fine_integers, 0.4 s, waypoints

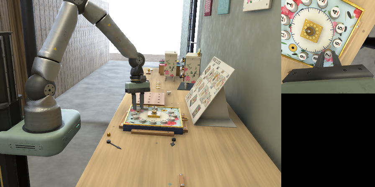R 410 214 52, 6 -12 -99, -88 -48 0, 25. Base. Camera 519 -937 453, -8 96 -28, 100 9 3
40995,21382,5244,26400,-15600,1781,2516,0,0,0

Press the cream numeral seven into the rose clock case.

40965,21366,4096,26409,-15601,1775,12,-1,-22,0
